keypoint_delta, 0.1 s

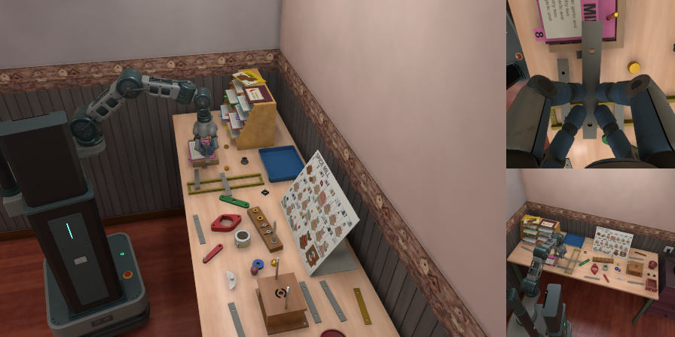R -195 1060 1506, 1 100 -1, 81 -1 -58, 20, tips 0 -20 157, 20 0 156, 0 19 156, -21 0 157. Base. Camera 1184, 1 61 79, 100 -1 0

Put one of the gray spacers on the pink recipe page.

R482501553512500493488501511t500509496i486500493m500487494r514500493 B500500500
